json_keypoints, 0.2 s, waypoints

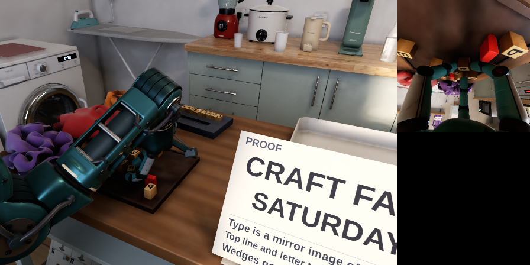R 403 18 38, -11 54 -83, -98 9 18, 32, tips 0 -25 152, 21 12 152, -21 12 152. Base. Camera 1 -355 406, 79 39 -47, 45 -89 2
{"arm": {"points": [415.5, -47.2, 137.7, 428.3, 15.5, 33.0, 377.4, 20.3, 42.6], "thumb": [0.0, -24.5, 152.1], "index": [21.2, 12.2, 152.2], "middle": [-20.8, 12.0, 152.3]}, "base": [0.0, 0.0, 0.000]}

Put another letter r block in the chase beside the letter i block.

{"arm": {"points": [415.3, -46.9, 137.9, 424.0, 16.3, 33.9, 380.8, 20.2, 42.0], "thumb": [0.0, -20.5, 152.1], "index": [17.2, 10.2, 152.2], "middle": [-16.8, 10.0, 152.3]}, "base": [0.2, 0.0, 0.000]}
